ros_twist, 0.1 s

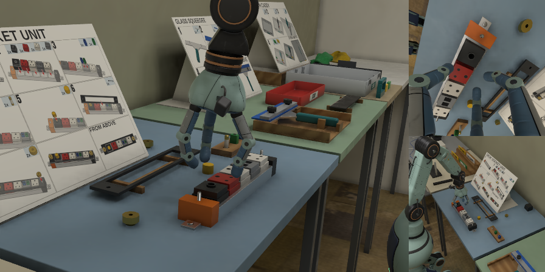R 347 111 876, 11 2 -99, 99 0 11, 52, tips 0 -56 147, 19 12 147, -20 11 146. Base. Camera -12 868 1145, 42 -87 -26, -89 -45 6

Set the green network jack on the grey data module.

twist: {linear: {x: 0.070, y: -0.250, z: 0.042}, angular: {x: 0.05, y: -0.57, z: 0.01}}
gripper: {position: 0.051}
thumb: {thumb_x: 0.000, thumb_y: 0.000, thumb_z: 0.000}
index: {index_x: 0.000, index_y: 0.000, index_z: 0.000}
middle: {middle_x: 0.000, middle_y: 0.000, middle_z: 0.000}
cmd_vel: {linear: {x: 0.000, y: 0.000}, angular: {z: 0.00}}
